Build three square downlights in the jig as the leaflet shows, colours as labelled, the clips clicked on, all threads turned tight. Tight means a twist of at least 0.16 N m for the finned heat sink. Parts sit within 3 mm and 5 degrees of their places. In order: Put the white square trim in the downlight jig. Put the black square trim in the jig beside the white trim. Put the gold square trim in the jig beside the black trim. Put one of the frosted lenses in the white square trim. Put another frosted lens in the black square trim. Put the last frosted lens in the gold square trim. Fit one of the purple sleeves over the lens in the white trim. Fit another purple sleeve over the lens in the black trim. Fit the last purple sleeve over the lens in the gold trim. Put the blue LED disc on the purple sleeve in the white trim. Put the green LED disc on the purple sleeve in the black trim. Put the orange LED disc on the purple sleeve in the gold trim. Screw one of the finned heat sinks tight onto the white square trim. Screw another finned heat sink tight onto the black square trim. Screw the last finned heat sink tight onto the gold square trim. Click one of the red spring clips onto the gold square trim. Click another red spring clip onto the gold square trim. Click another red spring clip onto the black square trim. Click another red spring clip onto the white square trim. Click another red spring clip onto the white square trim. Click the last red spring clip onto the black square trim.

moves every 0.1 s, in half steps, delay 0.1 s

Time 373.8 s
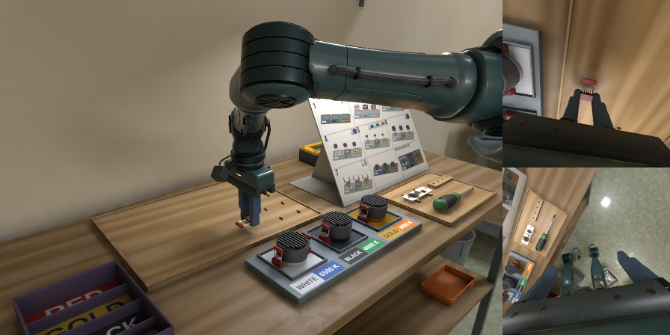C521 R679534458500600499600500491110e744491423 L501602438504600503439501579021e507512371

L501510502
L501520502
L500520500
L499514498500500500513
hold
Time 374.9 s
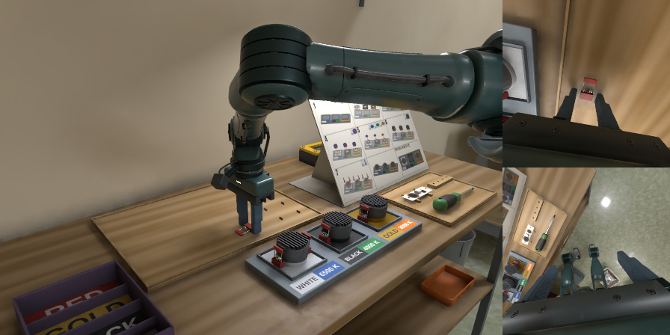C521 R679534458500600499600500491110e744490423 L501606439506600503439501579034e507513372

L501494502522498473500
L499494498522498473500
L497492500523500471500
L497492500523500471500
L499490498522500473500
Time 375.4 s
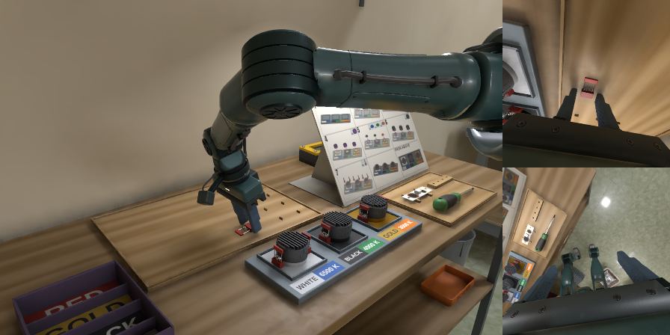C521 R679534458500600499600500491110e744490423 L501604439531592524439500579034e508515365

L499490498522500473500
L499490498520500471500
L499488498520500471500
L499488498522500473500
L499490498522500473500
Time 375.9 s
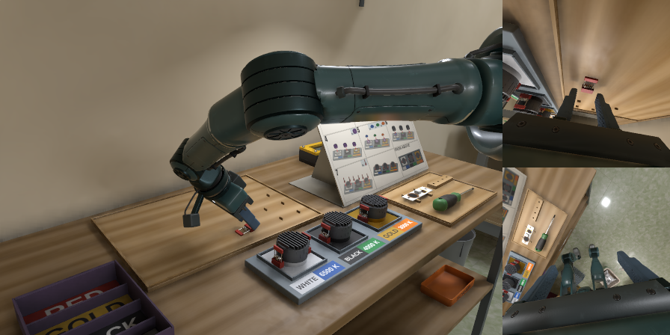C521 R678534458500600499600500491110e744490423 L501601438551576539438501579034e508520363

L497490500518500478500
L498492501514500482500
L500496500507500489500
hold
hold
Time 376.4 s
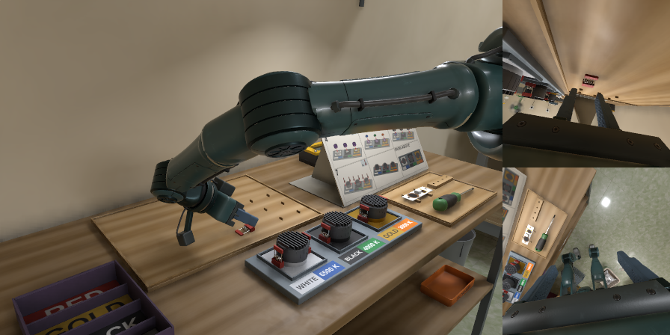C521 R678534458500600499600500491110e744490423 L500599438564559550438500579034e508525365

L503508500
L506514501
L504518502
L501522502
L498518501
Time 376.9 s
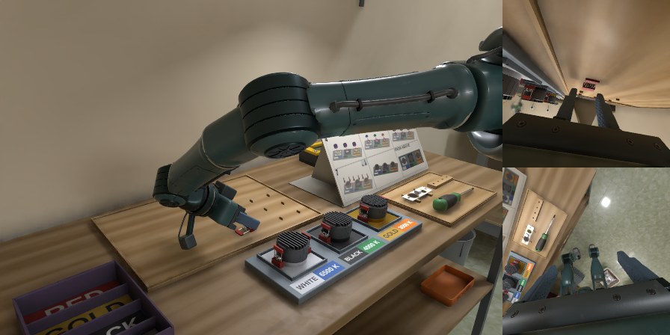C521 R679534458500600500600500491110e744490423 L501602439564559550439500579034e507526367

L500514500
hold
hold
L500502500500500500482
hold
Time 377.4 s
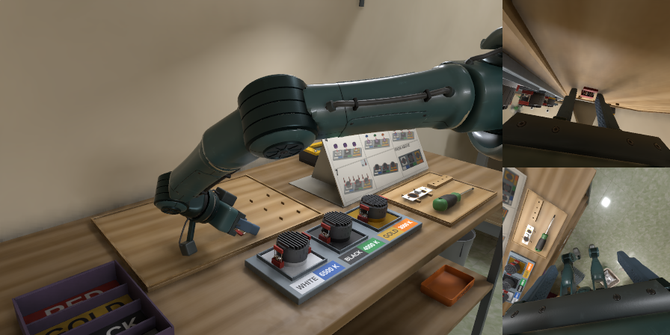C521 R679534458500600500600500491110e744490423 L501605439564559550438500579034e507527368

hold
hold
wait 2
L499502498498500501494
hold
hold
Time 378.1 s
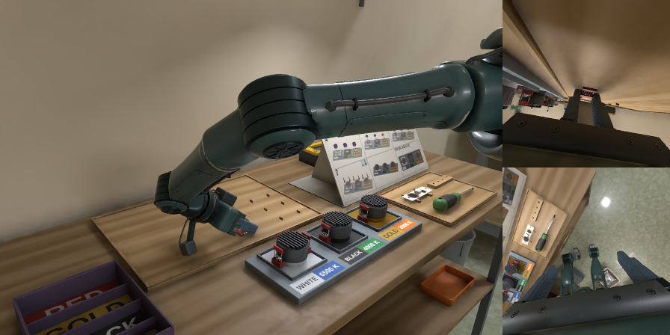C521 R679534458500600499600500491110e744490423 L501605439564559550439500579021e507527368

L500502500500500500500
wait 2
L500498500
L500496500
L501492502
L503490500
L502488499
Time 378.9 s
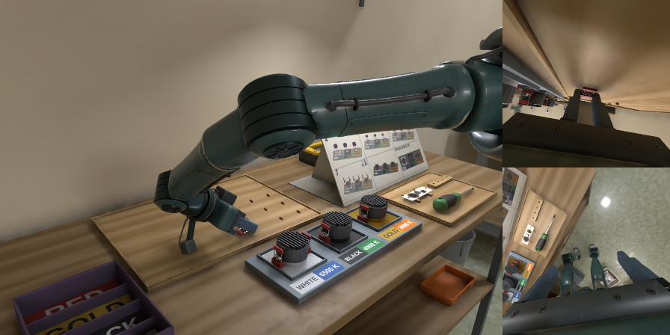C521 R678534458500600499600500491110e744490423 L501603439564559549439500579021e507526367

L499490498498500501500
L497492500492500512500
L498496497481500525500
L495496497478500530500
L495494497478500530500e504470486
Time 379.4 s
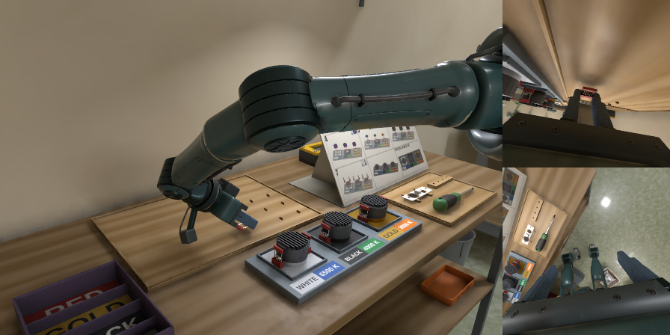C521 R678534458500600499600500491110e744490423 L501601438556571543439500579021e508520364

L495494497478500530500
L495494497476500531500
L495494497475500530500
L496496498477500529500
L500498500478500530500
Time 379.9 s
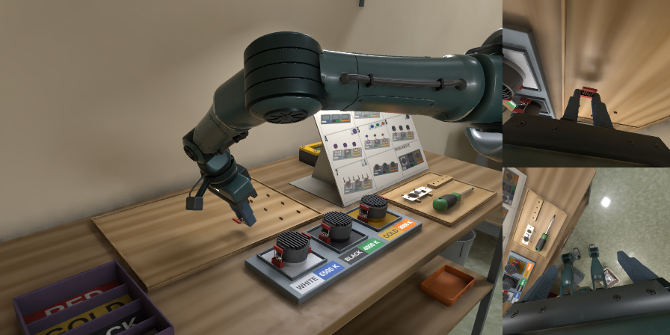C521 R679534458500600499600500491110e744491423 L499600437532591525439500579021e508512364

L501498502478500530500
L501500502477500529500
L500502500475500530500
L502502499476500531500
L502502499476500531500
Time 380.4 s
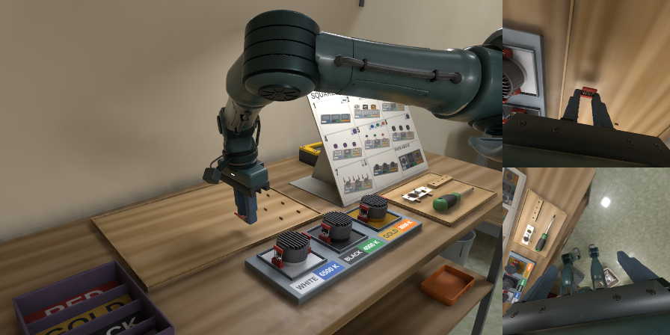C521 R678534458500600500600500491110e744491423 L500600437505600503439500579021e507509371

L500502500475500530500
L500504500477500529500
L499506498478500530500
L498508497476500531500
L495508497476500531500
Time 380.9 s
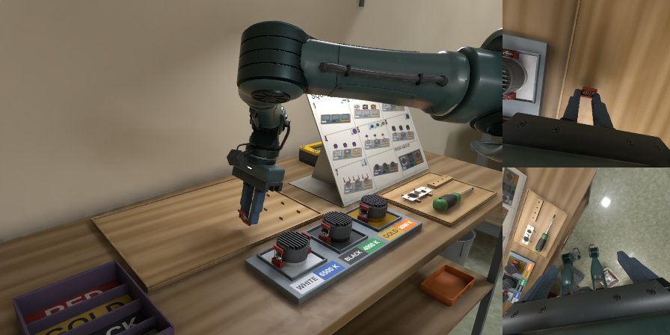C521 R678534458500600500600500491110e744491423 L499601437476595482439500579021e506515382

L493506495478500530500
L492506493477500529500
L493504495477500529500
L495502497480500526500
L498502497485500520500
